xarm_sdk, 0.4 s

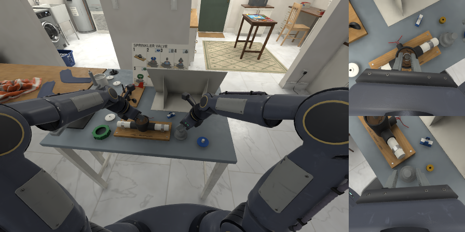R 483 -88 99, 35 40 -85, 76 -65 0, 50. L 542 116 115, 37 -37 -85, -71 -71 0, 21. Base. Head -6 46. Camera 53 -8 605, 69 -7 -72, -10 -100 0
right.set_servo_cartesian([483.4, -87.9, 98.6, -180.0, -32.2, 49.2])
right.set_gripper_position(386)
left.set_servo_cartesian([541.5, 115.7, 114.8, 179.9, -31.9, -44.9])
left.set_gripper_position(163)
base.move(0.0, 0.0, 0.0)
head.move(-5.7, 45.8)

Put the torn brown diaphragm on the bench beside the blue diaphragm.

right.set_servo_cartesian([483.4, -88.0, 98.6, -180.1, -32.2, 49.3])
left.set_servo_cartesian([542.0, 115.5, 133.1, 179.9, -31.9, -44.8])
left.set_gripper_position(76)
